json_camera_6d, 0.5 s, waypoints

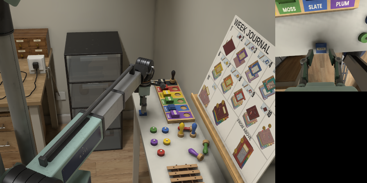R 27 74 1562, -2 85 53, 9 53 -84, 48. Base. Camera 1788, 3 -85 -53
{"arm": {"position": [0.027, 0.074, 1.562], "rotation": [0.995, -0.032, 0.091, 0.094, 0.533, -0.841], "gripper": 0.048}, "base": [0.000, 0.000, 0.000]}

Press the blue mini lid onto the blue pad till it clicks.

{"arm": {"position": [0.026, 0.086, 1.569], "rotation": [0.996, -0.029, 0.088, 0.090, 0.532, -0.842], "gripper": 0.048}, "base": [0.000, 0.000, 0.000]}
